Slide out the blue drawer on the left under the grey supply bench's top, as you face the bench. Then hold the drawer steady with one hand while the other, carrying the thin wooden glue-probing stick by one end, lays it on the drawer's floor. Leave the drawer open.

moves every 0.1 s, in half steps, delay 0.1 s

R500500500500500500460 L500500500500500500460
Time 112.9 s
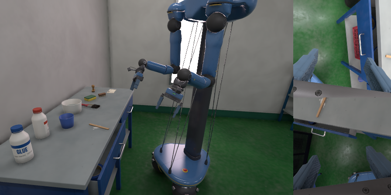C520 R477595569471580448465542584094e566562630 L529594463459588477412468535094e607563532

R496492489502502499460 L494498501501500502460
R486480473504506500460 L485494502503498501460
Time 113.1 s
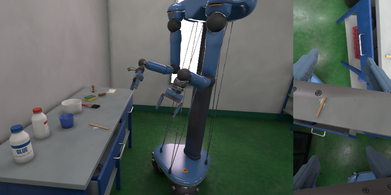C520 R476594568471581449466541584094e565562629 L529594463459588477412468535094e607563532

R477468453509510499500 L474488504505498501500
R469458435511514498460 L463484504508498502460
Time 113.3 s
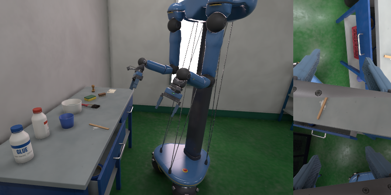C520 R475592565469582451468539586084e563563629 L527593463459588477412467534080e606563531

R463452426513516499465 L454482504509496504464
R462450425513516499500 L447478506510496506500
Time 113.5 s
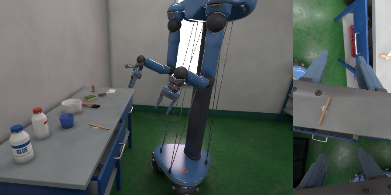C520 R470585555466585459475534591048e551563622 L521591464457588480412464531044e602563527

R462448425513518499500 L446476507512496505500
R463448426513518499500 L444474508512496505500
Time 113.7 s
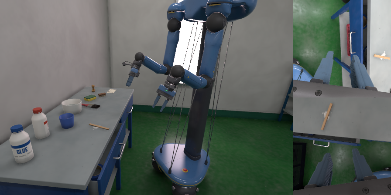C520 R466580546464587466481529594042e543561614 L515588465456588484412462528037e598563523

R463446426512516500500 L445476509512496505500
R465446425513516502500 L444476508512496505500
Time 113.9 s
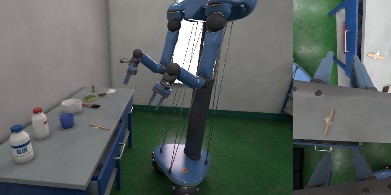C520 R463575540463588471486526596042e539560609 L510586465455588486412460526037e596562522

R465448425513516502500 L444476508514496504500
R463448426513518502500 L444476508514496504500
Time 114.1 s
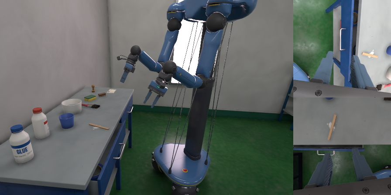C520 R459570531460589478492521597042e532556599 L504584466454588490412457522037e591561518

R463448426513518502500 L444476508511496503500
R465446425513516502500 L444474508511496503500
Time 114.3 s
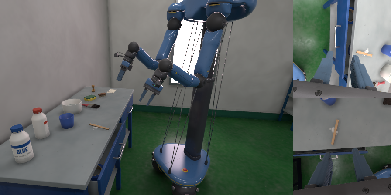C520 R455564523459590485499516599042e526550589 L497581467454588493412455519037e586560515

R465446425511516503500 L444474508512496505500
R466446427511518503500 L446476507512496505500
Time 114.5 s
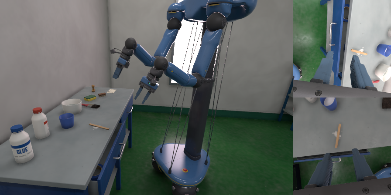C520 R450557513457590494507510599042e518537575 L489578468452588497413453514037e578557511

R465448430511516503500 L450476509511496503500
R466450432511516503500 L457480507511496503500
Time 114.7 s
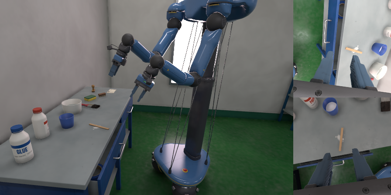C520 R446551505456590501513506599042e514527566 L484575469451587500413452511037e574555509

R471456438509514504500 L465484504508498502500
R477464449506510503500 L473486505505498501500
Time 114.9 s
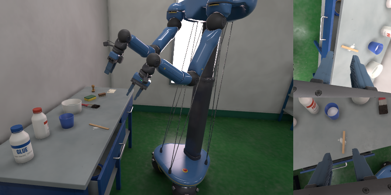C520 R443547499455589506518503598042e513520561 L480574469451587502413451509037e572554508

R485476467504506502500 L483490503
R495488487 L492494502503500501500
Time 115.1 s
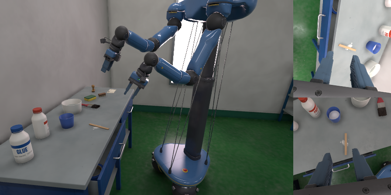C520 R441543493454588510522500598042e510504554 L477572469450587503414450507037e569553507

R499498498500500500500 L499498503
R501500502500500500500
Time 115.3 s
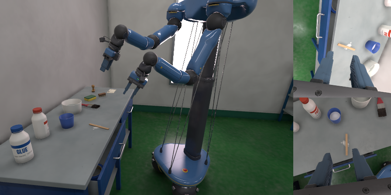C520 R440542493454588511522500598042e510503553 L477572470450587505414450507037e568552506

hold
R500502500 L502502499
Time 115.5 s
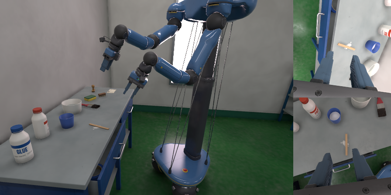C520 R441542493454588511522500598042e510503553 L477572470450587504414450507037e568552506

R500506500e500506500 L502506499e501508502
R500512500e500514500 L500512500e501514502
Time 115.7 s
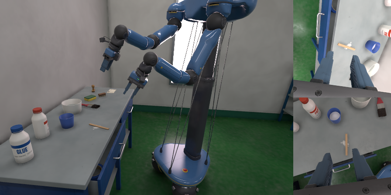C520 R440543493454588510522500598042e510503553 L477573470450587504414450507037e569553506

R500520500e500522500 L501520502e500522500
R500528500e500528500 L501526502e500530500
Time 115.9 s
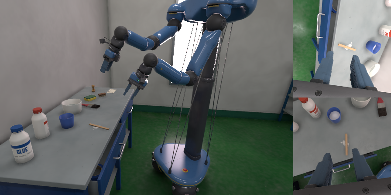C520 R441545493454588510522500598042e510505553 L477574470450587504414450507037e569554506

R501534502e500536500 L500534500e500536500
R500540500e500540500 L500540500e501540502
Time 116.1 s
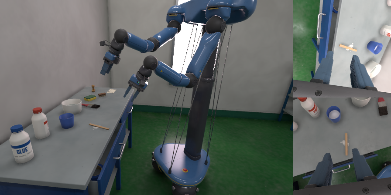C520 R441549493454588510522500598042e510510553 L477579470450587504414450507037e569559506

R500546500e500542500 L500546500e501542502
R500550500e501544502 L500552500e504544502
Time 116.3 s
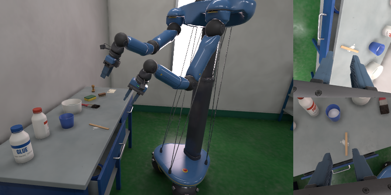C520 R440553493454588510522500598042e510512554 L477583470450587504414450507037e569562506

R501548502e500544500 L500548500e504542502
R501538502e500540500 L500538500e500540500
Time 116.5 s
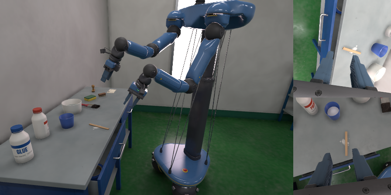C520 R440559493454588511522500598042e510517554 L477589470450587505414450507037e569566507

R500538500e500538500 L500536500e500540500
R500540500e500540500 L501540502e501542502
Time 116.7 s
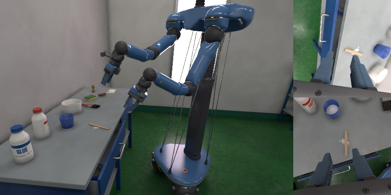C520 R440565493454588510522500598042e510524554 L477594470450587504414450507037e569573507

R500538500e500540500 L501538502e500542500
R500538500e500540500 L500538500e500542500
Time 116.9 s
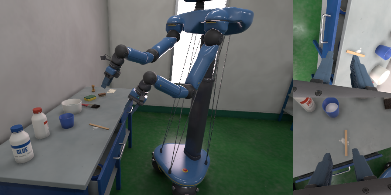C520 R440569493454588510522500598042e510529554 L477599470450587504414450507037e569578507

R500540500e500542500 L500540500e500540500
R501540502e500542500 L500540500e500540500
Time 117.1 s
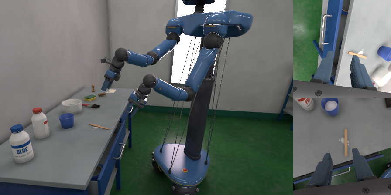C520 R440572493454588510522500598042e510531554 L477602470450587504414450507037e569580507

R501540502e500540500 L500540500e500540500
R500538500e500540500 L500538500e500540500
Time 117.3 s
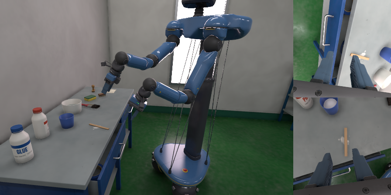C520 R440577493454588510522500598042e510536554 L477607470450587504414450507037e569585507

R500538500e500540500 L500538500e500542500
R500540500e500542500 L500540500e500542500
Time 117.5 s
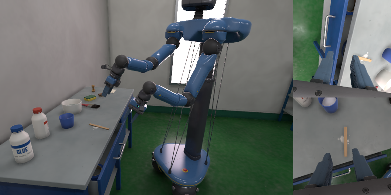C520 R440583493454588510522500598042e510542554 L477612470450587504414450507037e569591507

R500540500e500540500 L500540500e501542502
R500540500e500540500 L501542502e501542502
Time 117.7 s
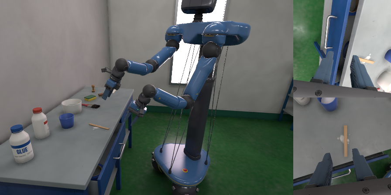C520 R440587493454588510522500598042e510547554 L477617470450587504414450507037e569596507

R503538501e500542500 L501540502e501542502
R503540501e500542500 L500540500e501542502
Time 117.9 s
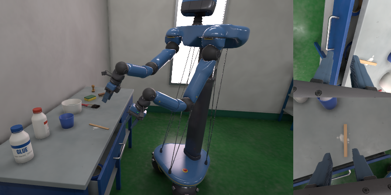C520 R440591493454588510522500598042e510549554 L477621470450587504414450507037e569598507

R500540500e500540500 L500538500e500540500
R500540500e500540500 L500540500e500540500
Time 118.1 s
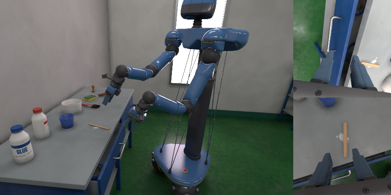C520 R441596493454588510522500598042e510556554 L477626470450587504414450507037e569605507

R500540500e500540500 L500540500e501540502
R500538500e500540500 L500538500e500540500
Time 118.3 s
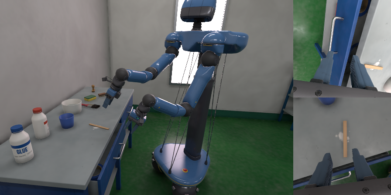C520 R440600493454588510522500598042e510558554 L477630470450587504414450507037e569607507

R501538502e500540500 L500536500e500540500
R501538502e500540500 L500536500e500540500
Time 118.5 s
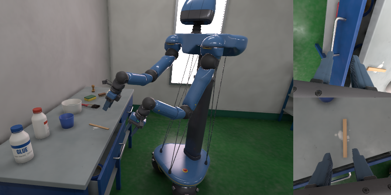C520 R440604493454588510522500598042e510563554 L477634470450587504414450507037e569612507

R500540500e500540500 L501540502e501542502
R500540500e500540500 L501542502e501542502
